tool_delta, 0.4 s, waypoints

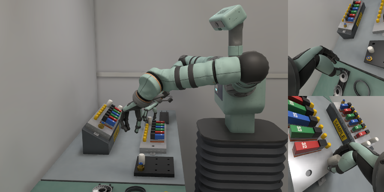R 33 497 1541, 1 100 1, -91 1 -42, 32, tips 12 17 104, 18 62 105, 3 62 105. L -43 330 928, 0 100 0, 83 0 -56, 25, tips 13 -21 105, 18 -58 105, 3 -58 105. Base. Camera 549, 0 22 97, 100 0 0

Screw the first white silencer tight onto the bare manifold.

R498502499499500437501t500500500i500500500m500501500 L498499501500500500501t500500499i500500500m500499500 B500500500
